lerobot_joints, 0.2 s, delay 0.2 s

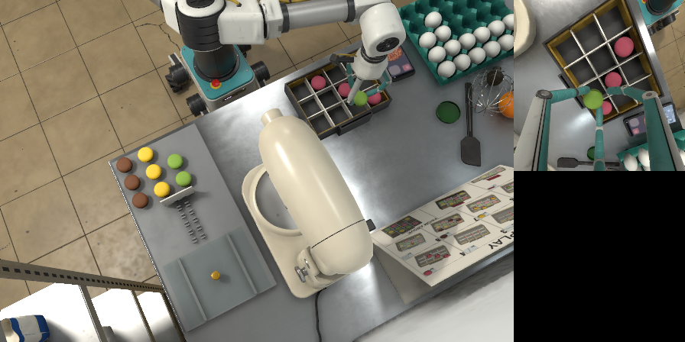R joints 114 -7 -100 69 112 -86 -45, 606 187 83, 0 0 -100, -48 88 0, 41, tips 0 -28 199, 20 12 198, -26 15 199. Torso joints 284. Base. Camera 966 -275 1189, -26 11 -96, 48 87 -3
{"j1.pos": 114.3, "j2.pos": -6.8, "j3.pos": -100.1, "j4.pos": 69.0, "j5.pos": 112.0, "j6.pos": -85.9, "j7.pos": -45.3, "grip.pos": 24, "thumb_x.pos": 0.0, "thumb_y.pos": -27.8, "thumb_z.pos": 199.4, "index_x.pos": 20.2, "index_y.pos": 11.9, "index_z.pos": 198.1, "middle_x.pos": -25.7, "middle_y.pos": 14.9, "middle_z.pos": 199.2, "t1.pos": 284.1, "forward.pos": 0.0, "left.pos": 0.0, "turn_left.pos": 0.0}

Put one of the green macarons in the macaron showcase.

{"j1.pos": 113.9, "j2.pos": -6.7, "j3.pos": -100.2, "j4.pos": 69.3, "j5.pos": 111.6, "j6.pos": -85.5, "j7.pos": -45.1, "grip.pos": 15, "thumb_x.pos": 0.0, "thumb_y.pos": -23.8, "thumb_z.pos": 198.3, "index_x.pos": 20.4, "index_y.pos": 12.5, "index_z.pos": 198.2, "middle_x.pos": -22.0, "middle_y.pos": 9.5, "middle_z.pos": 198.0, "t1.pos": 284.2, "forward.pos": 0.1, "left.pos": 0.1, "turn_left.pos": 0.0}
